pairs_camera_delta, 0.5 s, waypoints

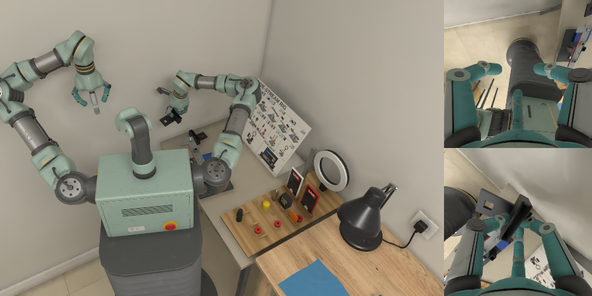R -211 -165 1632, -23 43 87, 71 -53 46, 10, tips 0 -23 147, 6 5 146, -6 6 146. L -452 -152 1267, -5 69 72, 60 -56 57, 59, tips 0 38 139, 32 -19 139, -32 -19 139. Base. Camera 1340, 6 -68 -73

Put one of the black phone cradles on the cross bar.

R: position x=+3 y=+2 z=-12 rotation rx=-4.6 ry=+9.8 rz=+22.4 grip=-10 thumb thumb_x=+0 thumb_y=+14 thumb_z=-6 index index_x=-13 index_y=-9 index_z=-9 middle middle_x=+12 middle_y=-9 middle_z=-9 | L: position x=+0 y=+0 z=+0 grip=+1 thumb thumb_x=+0 thumb_y=+0 thumb_z=+0 index index_x=+0 index_y=+0 index_z=+0 middle middle_x=+0 middle_y=+0 middle_z=+0
